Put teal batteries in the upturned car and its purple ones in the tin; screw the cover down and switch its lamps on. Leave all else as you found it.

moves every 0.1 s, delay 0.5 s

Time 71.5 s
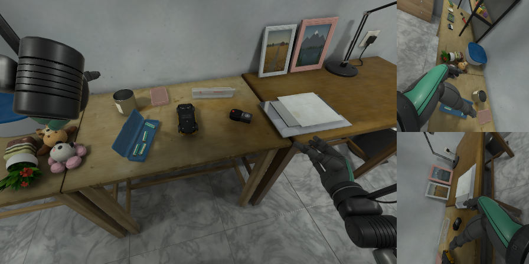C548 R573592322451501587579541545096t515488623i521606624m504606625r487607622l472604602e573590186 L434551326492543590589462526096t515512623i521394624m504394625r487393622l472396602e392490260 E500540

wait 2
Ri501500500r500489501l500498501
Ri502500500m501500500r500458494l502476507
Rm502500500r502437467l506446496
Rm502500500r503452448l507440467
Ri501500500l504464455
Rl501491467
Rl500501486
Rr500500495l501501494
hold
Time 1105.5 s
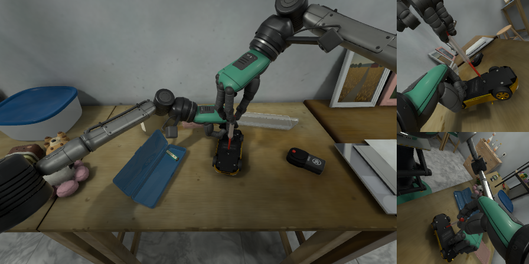C542 R518559331498600500408498460003t514538625i524555625m506556625r490543556l478542551e587528278 L522591345547588501412547499000t521456580i517450625m506456574r490460566l478462560e420560287 E505525

R499501500500553501500e521481478
R499501500500554501500
R499501500500553501500
R499501500500553501500
R499501501501554501500e485477507
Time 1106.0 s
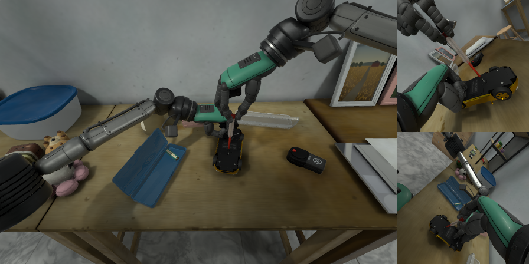C542 R518558331498600501401498512003t514538625i524555625m506556625r490543556l478542551e598526270 L522591344547588501412547499000t521456580i517450625m506456574r490460566l478462560e420560287 E505525

R499501501501555500500
R499501501501555500500
R499501501500555500500e458482523
R500501501501555500500
R500501500501553499500e453489521
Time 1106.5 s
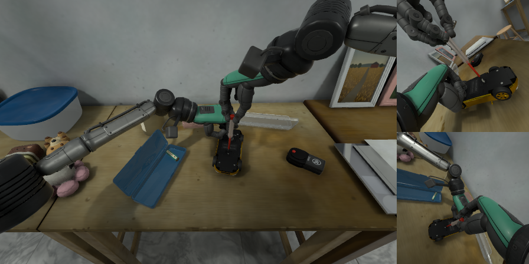C542 R518559331498600501449498586003t514538625i524555625m506556625r490543556l478542551e603517264 L522592345547588501412547499000t521456580i517450625m506456574r490460566l478462560e420561287 E505525

R499501500500549499500e452489517
R499501500500542499500e457481508
R499501500500535499500e460476501
R500501500500527499500e469480498
R500501500500520500500
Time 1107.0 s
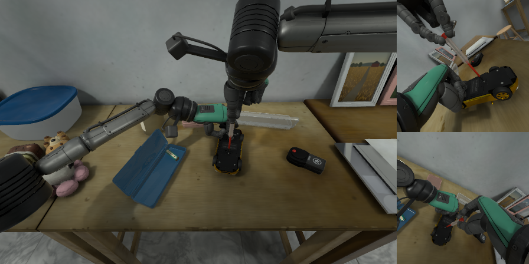C542 R518559331499600504540497592003t514538625i524555625m506556625r490543556l478542551e587507272 L522591345547588501412547499000t521456580i517450625m506456574r490460566l478462560e420560287 E505525

R500500501500512500500
hold
R500501500t503511496m500495497
hold
hold
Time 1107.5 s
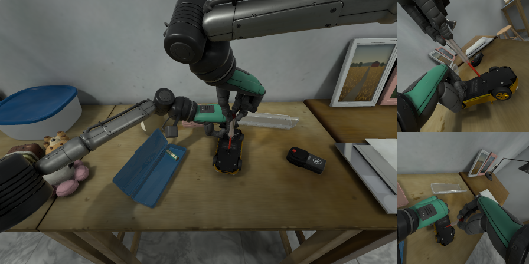C542 R518558331503600504589496546003t514538625i524555625m506556625r490543556l478542551e567499276 L522591345547588501412547499000t521456580i517450625m506456574r490460566l478462560e420560287 E505525

hold
R500500500
R500499500
R500497500500499500500
R500497500500493500500e504494496
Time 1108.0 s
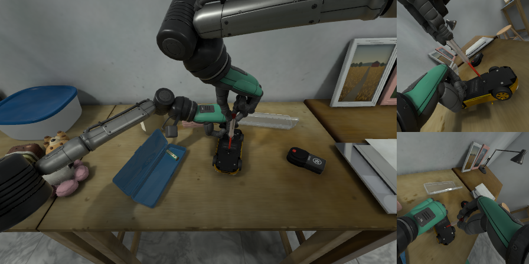C542 R518559331503600504593496536003t515538624i524555625m506556625r490543556l478542551e565499277 L522591345547588501412547499000t521456580i517450625m506456574r490460566l478462560e420560287 E505525

R500497500500486500500
R500499499500477500500
R501499500500468500500
R501500499500459500500e539498486
R502500499500452500500
R501500499500445500500e553508478
R501500499500441501500
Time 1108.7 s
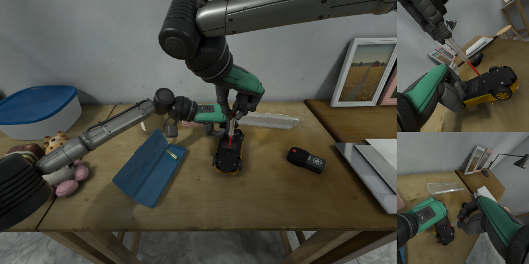C542 R518558331503600504589496545003t515538624i524555625m506556625r490543556l478542551e566497276 L522591344547588501412547499000t521456580i517450625m506456574r490460566l478462560e420560287 E505525

R502500500501441500500e551522476
R502500500501443500500
R502500501501446500500
R501499502500450501500
R501500502500452501500
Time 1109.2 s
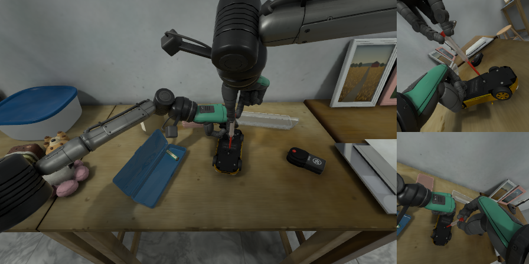C542 R518558331500600504536496593003t515538624i524555625m506556625r490543556l478542551e586498269 L522591345547588501412547499000t521456580i517450625m506456574r490460566l478462560e420560287 E505525

R501500502500451500500e502540512 Li499496500
R501500502500450500500e493547520
R501501502499449500500
R501501501499448499500
R500500501500452499500
